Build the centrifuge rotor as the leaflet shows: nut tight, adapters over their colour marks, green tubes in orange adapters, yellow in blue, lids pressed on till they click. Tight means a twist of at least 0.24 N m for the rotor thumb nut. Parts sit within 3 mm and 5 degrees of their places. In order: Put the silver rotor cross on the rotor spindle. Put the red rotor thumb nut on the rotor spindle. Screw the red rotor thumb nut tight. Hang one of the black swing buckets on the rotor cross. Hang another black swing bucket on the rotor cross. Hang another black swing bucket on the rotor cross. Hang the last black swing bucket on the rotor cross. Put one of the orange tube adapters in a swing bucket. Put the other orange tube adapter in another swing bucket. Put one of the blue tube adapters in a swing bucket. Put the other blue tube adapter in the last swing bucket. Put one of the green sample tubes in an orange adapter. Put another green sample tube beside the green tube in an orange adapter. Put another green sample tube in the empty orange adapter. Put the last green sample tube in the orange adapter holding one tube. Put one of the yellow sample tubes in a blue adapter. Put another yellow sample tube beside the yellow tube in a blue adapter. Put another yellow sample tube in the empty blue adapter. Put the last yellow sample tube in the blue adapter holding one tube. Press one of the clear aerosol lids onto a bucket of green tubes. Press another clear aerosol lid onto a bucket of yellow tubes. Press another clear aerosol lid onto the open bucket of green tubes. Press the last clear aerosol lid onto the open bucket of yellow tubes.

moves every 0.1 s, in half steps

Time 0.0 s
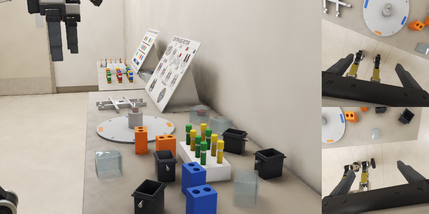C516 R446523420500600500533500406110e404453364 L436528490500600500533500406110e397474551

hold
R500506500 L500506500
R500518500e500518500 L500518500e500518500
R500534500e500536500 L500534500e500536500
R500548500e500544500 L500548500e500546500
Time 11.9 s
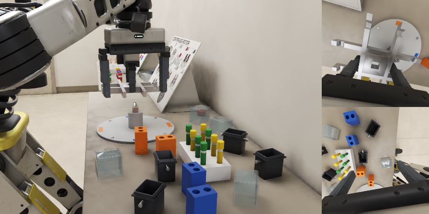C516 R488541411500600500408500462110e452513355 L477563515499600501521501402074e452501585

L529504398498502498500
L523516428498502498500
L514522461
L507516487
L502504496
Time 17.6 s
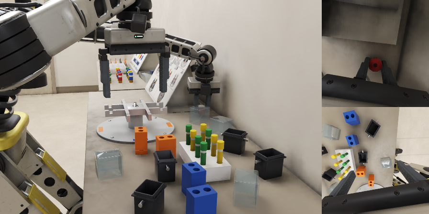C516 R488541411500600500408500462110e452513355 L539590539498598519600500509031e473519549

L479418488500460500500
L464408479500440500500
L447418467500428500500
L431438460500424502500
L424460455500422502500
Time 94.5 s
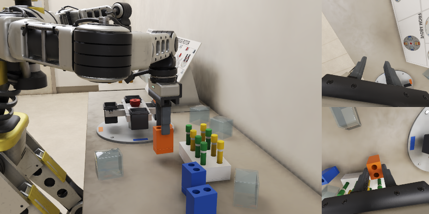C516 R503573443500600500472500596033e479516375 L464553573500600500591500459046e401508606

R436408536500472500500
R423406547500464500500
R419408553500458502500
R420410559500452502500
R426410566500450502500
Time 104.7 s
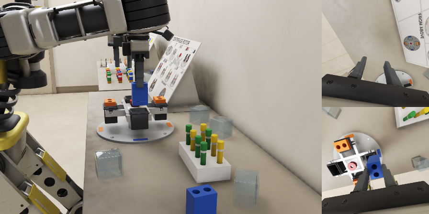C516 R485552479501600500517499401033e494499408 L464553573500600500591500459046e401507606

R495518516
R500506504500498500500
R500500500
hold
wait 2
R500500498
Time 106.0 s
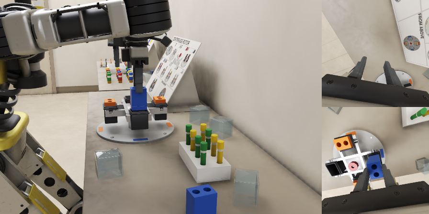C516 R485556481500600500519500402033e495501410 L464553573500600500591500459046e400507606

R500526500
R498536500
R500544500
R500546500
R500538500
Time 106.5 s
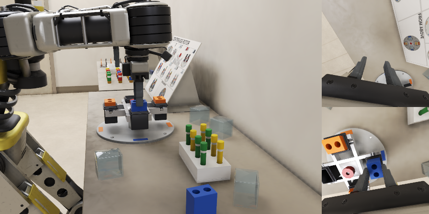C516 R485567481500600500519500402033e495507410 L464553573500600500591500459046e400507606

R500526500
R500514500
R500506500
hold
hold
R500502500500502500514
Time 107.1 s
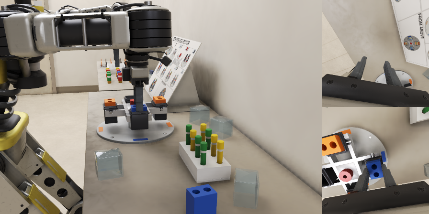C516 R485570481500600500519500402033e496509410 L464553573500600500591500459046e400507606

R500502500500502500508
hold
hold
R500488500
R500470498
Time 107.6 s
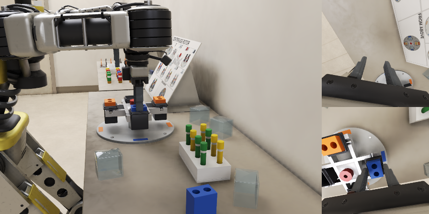C516 R485568481500600500518500402041e496508410 L464553573500600500591500459046e400507606

R505462484500504500500
R514472459500510500500
R525486428500518500503
R533496399500530502500e463494396
R539500381500540500508
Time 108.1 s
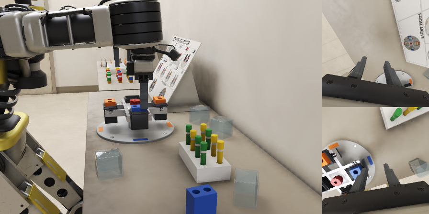C516 R491563463500600500500500400052e491505394 L464553573500600500591500459046e400507606

R541504375500546500500
R541506375500550500508
R541506375498554500500
R541506375498558500503
R541506375498560500500
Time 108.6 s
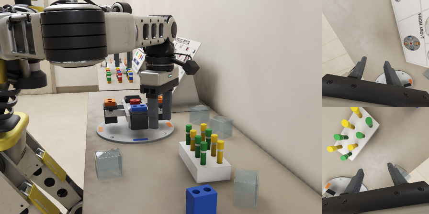C516 R501565433500600500457500410063e471509367 L464553573500600500591500459046e400507606

R541506375498558500500
R541506375500556500500
R539506375500554500500
R541506375498550500500
R541512379498546500500
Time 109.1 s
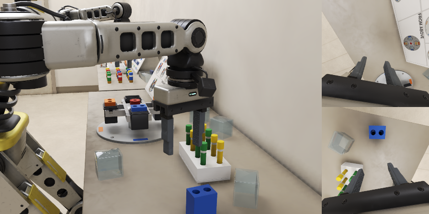C516 R513566395500600500415500447063e454512356 L464553573500600500591500459046e400507606

R539520385498540500500
R531526406498530500500
R520532440498518500500
R511528471500508498500
R505514490500502498500
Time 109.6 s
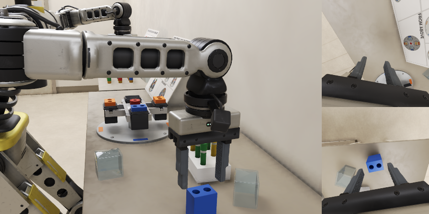C516 R519573377500600500406500465063e451513354 L464553573500600500591500459046e400507606

hold
hold
hold
hold
R502500502
R502500504
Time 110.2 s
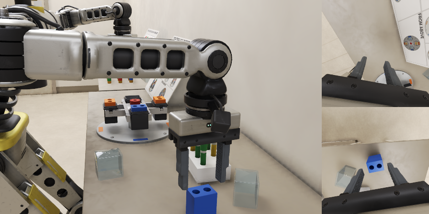C516 R519573377500600500406500465063e451513354 L464553573500600500591500459046e400507606

hold
hold
hold
R500512500500502500500
R498524500e502496500
R498526500
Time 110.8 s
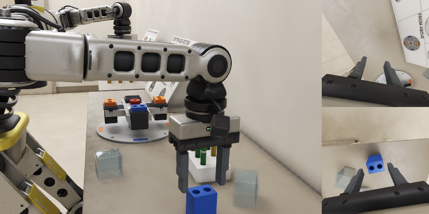C516 R519575378500600500406500466063e451513354 L464553573500600500591500459046e400507606

R500522498
R500516498
R500508500500500500460
R500502500500500500460
R500500500500500500460
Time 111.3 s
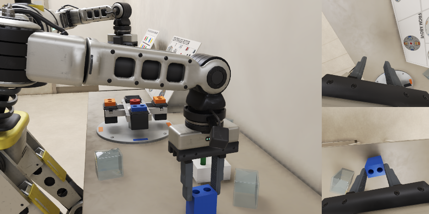C516 R519579378500600500406500466044e452513355 L464553573500600500591500459046e400506606

R500500500500500500490
R500494500500500500490
R500472502500500500490
R500442504
R497410514500502500500
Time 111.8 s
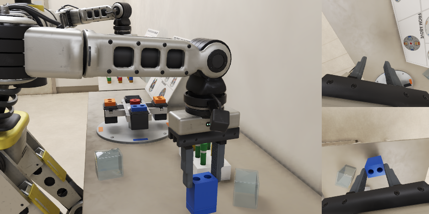C516 R519571378500600500406500466044e451512354 L464553573500600500591500459046e400506606

R491394527
R486400547500502502500
R480418568500502502500
R474446592500504500500e523484514
R470470610500504500500e533484517
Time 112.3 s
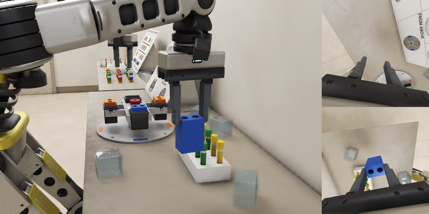C516 R515550393500600500405500468044e454508356 L464553573500600500591500459046e400507606

R467486618e542484524
R465496619502502502500e548484528
R465500621502504500500e553484535
R465502621502504500500e560482546
R465502621500504500500
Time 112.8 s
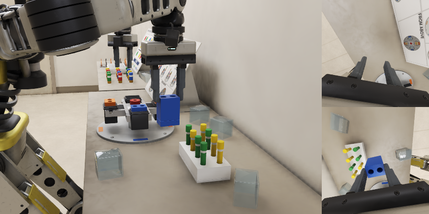C516 R504548428500600499404500472044e468504365 L464553573500600500591500459046e401507606

R465500621500504500500
R463500621502504500500
R465500621502504500500e564478586
R465500621502504500500e559474598
R465500621502504500500
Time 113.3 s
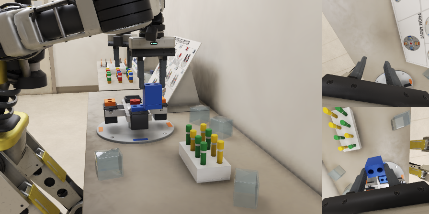C516 R494549461500600499403500475044e486498387 L464553573500600500591500459046e401507606

R465500619502504500500
R465498621502504500500
R465498621502504500500
R465500621500504500500
R467500620500504500500
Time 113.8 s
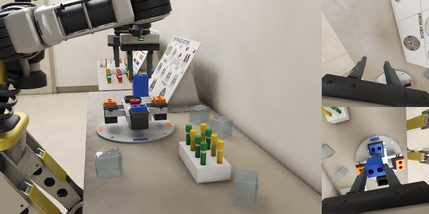C516 R485548494500600499402499479044e495495420 L464553573500600500591500459046e401507606

R467502620e491492620
R468510614502502500500e482494613
R471518602e479508599
R481526573502502498500e484516567
R490528541e491514537
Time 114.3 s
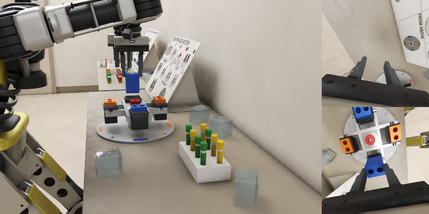C516 R477553520500600499402500481044e490495448 L464553573500600500591500459046e401507606

R499518516
hold
hold
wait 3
R500500498
hold
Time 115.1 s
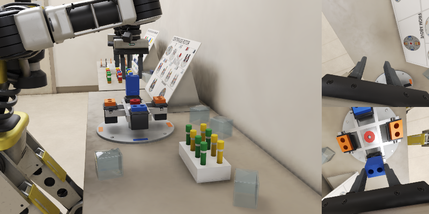C516 R477555520500600500402500481044e490496450 L464553573500600500591500459046e400507606

hold
hold
R500506500
R500512500
R500520500
R500528500
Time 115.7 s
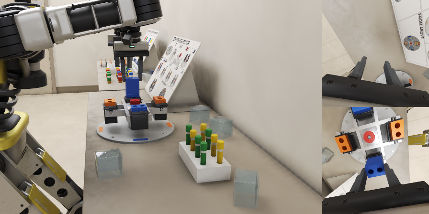C516 R477556520500600500402500481044e490498450 L464553573500600500591500459046e400507606

R500538500
R498544500
R500544500
R500540500
R500526500
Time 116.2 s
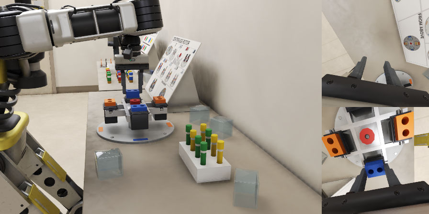C516 R477568520500600500402500481044e491503451 L464553573500600500591500459046e400507606

R500514500
R500506500
hold
hold
R500502500500500500515
R500502500500500500508
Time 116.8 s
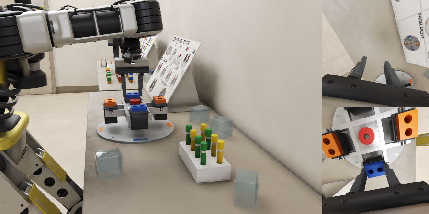C516 R477570520500600500402500481048e491504451 L464553573500600500591500459046e400507606

hold
hold
R500488498
R500468498
R507462485
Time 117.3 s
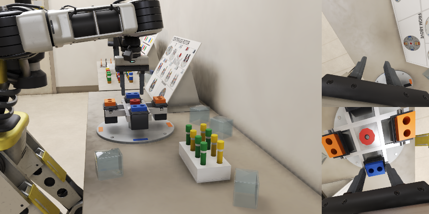C516 R477567520500600500402500481052e491503450 L464553573500600500591500459046e400507606

R522472462
R540484433500500500493
R557492407
R564498389500500502483
R567502386
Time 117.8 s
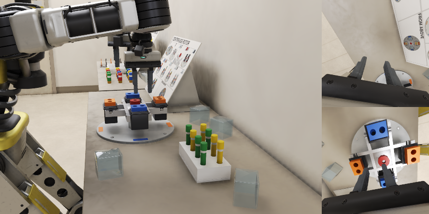C516 R489563500500600500402500481034e496501429 L464553573500600500591500459046e400507606

R567504386500500500495
R567504386
R567504384
R567504384e473502403
R567506386
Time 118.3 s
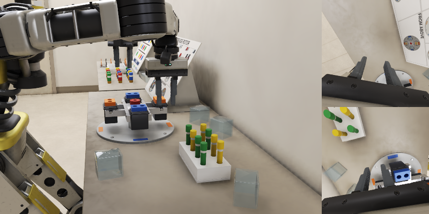C516 R507564469500600501402500481029e492502398 L464553573500600500591500459046e400507606

R564508389
R555512407
R538518435498500500500
R521516464
R509508487
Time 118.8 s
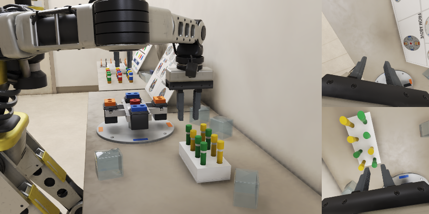C516 R519567448500600500402500481029e486506384 L464553573500600500591500459046e400507606

hold
hold
R500500500
R500510500
R498526500
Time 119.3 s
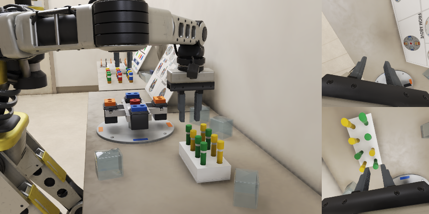C516 R520568447500600500402500481029e486506384 L464553573500600500591500459046e401507606

R498538502
R500538502
R500528500
R500516500
R500506500500500500471
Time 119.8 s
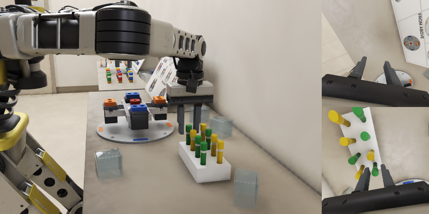C516 R519576448500600500402500481029e486509385 L464553573500600500591500459046e401507606

R500502500
hold
hold
R500486500
R500460500e498476500
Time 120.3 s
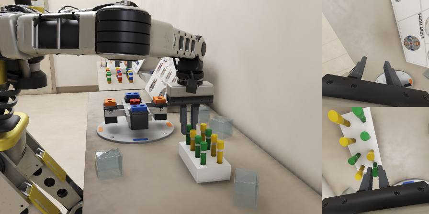C516 R519576448500600500402500481015e486509385 L464553573500600500591500459046e401507606

R500436504
R495428512
R487428537
R478432570
R467444599
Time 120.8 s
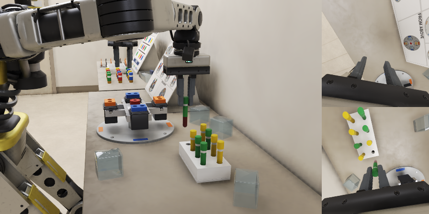C516 R517557456500600500402500481015e488501390 L464553573500600500591500459046e401507606

R461458615
R459466621e527472599
R459470623e519472602
R459478619e512480606
R462486613e505488603
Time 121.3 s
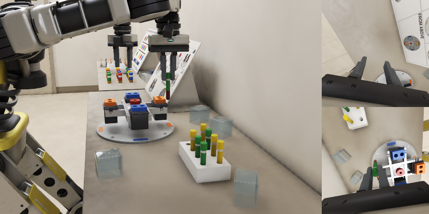C516 R506548488500600499402500481015e494494417 L464553573500600500591500459046e401507606

R470500592
R481516558
R491520527
R497512508
hold
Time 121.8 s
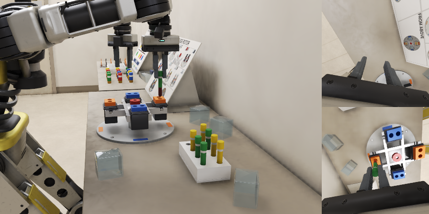C516 R501550502500600500402500481015e494494430 L464553573500600500591500459046e401507606

hold
hold
R500506502
R500512504
R500520502
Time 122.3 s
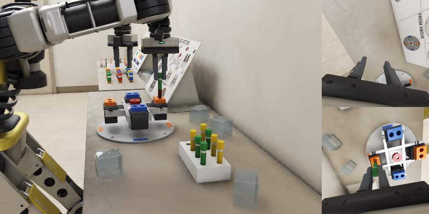C516 R501552502500600500402500481015e494495431 L464553573500600500591500459046e400507606

R500526500
R500536500
R500544500
R500542500
R500536500
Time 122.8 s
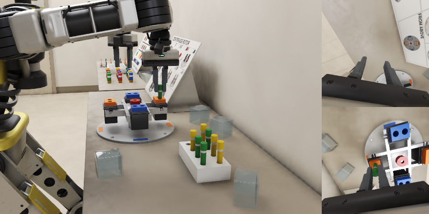C516 R501562502500600500402500481015e495500431 L464553573500600500591500459046e400507606

R500526500
R500516500
hold
hold
hold
R500500500500500500514
